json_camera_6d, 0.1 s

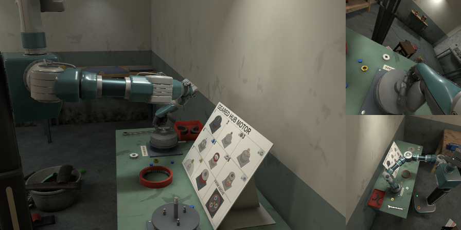R -42 74 1333, 0 95 31, -100 -3 8, 5, tips 17 32 106, 18 60 107, 7 44 66, -10 41 58, -21 39 53. Base. Camera 585, 1 -95 -32
{"arm": {"position": [-0.042, 0.074, 1.333], "rotation": [-0.085, 0.312, -0.946, -0.996, -0.025, 0.081], "gripper": 0.005, "thumb": [0.017, 0.032, 0.106], "index": [0.018, 0.060, 0.107], "middle": [0.007, 0.044, 0.066], "ring": [-0.010, 0.041, 0.058], "little": [-0.021, 0.039, 0.053]}, "base": [0.000, 0.000, 0.000]}

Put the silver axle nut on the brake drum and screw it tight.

{"arm": {"position": [-0.040, 0.077, 1.332], "rotation": [-0.550, 0.258, -0.794, -0.835, -0.174, 0.522], "gripper": 0.000, "thumb": [0.019, 0.044, 0.100], "index": [0.020, 0.050, 0.101], "middle": [0.007, 0.045, 0.064], "ring": [-0.010, 0.042, 0.056], "little": [-0.021, 0.040, 0.052]}, "base": [0.000, 0.000, 0.000]}
